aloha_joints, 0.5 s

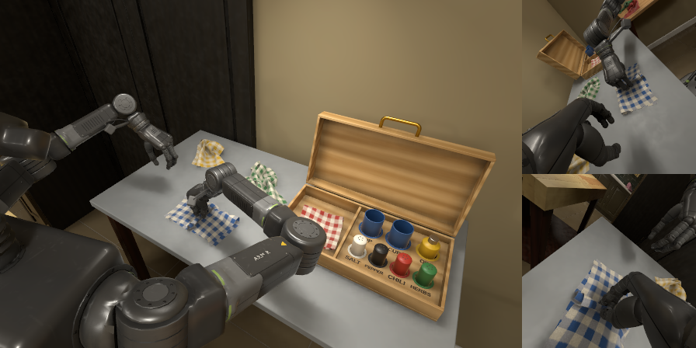R joints 72 32 -78 95 80 -56 -13, 485 -23 17, 0 0 -100, 33 94 0, 0, tips 15 37 126, 25 50 126, 7 52 126, -10 41 57, -22 41 52. L joints 83 30 -66 60 105 -85 -62, 577 153 122, 0 0 -100, 1 100 0, 36, tips 15 -21 124, 23 -73 125, 6 -73 125, -10 -40 66, -21 -39 60. Torso joints 277. Base. Camera -118 -426 724, 75 24 -62, 29 -96 -1
[1.450, 0.522, -1.148, 1.045, 1.835, -1.477, -1.087, 0.38, 0.015, -0.021, 0.124, 0.023, -0.073, 0.125, 0.006, -0.073, 0.125, -0.010, -0.040, 0.066, -0.021, -0.039, 0.060, 1.262, 0.560, -1.359, 1.652, 1.396, -0.971, -0.221, 0.00, 0.015, 0.037, 0.126, 0.025, 0.050, 0.126, 0.007, 0.052, 0.126, -0.010, 0.041, 0.057, -0.022, 0.041, 0.052, 0.277, 0.000, 0.000, 0.000]

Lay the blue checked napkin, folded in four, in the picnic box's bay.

[1.448, 0.524, -1.148, 1.048, 1.835, -1.476, -1.087, 0.37, 0.015, -0.022, 0.124, 0.023, -0.072, 0.125, 0.006, -0.073, 0.125, -0.010, -0.041, 0.066, -0.021, -0.039, 0.060, 1.344, 0.568, -1.341, 1.684, 1.453, -1.032, -0.185, 0.00, 0.017, 0.054, 0.120, 0.022, 0.042, 0.122, 0.005, 0.045, 0.122, -0.010, 0.043, 0.056, -0.021, 0.041, 0.051, 0.277, 0.000, 0.000, 0.000]
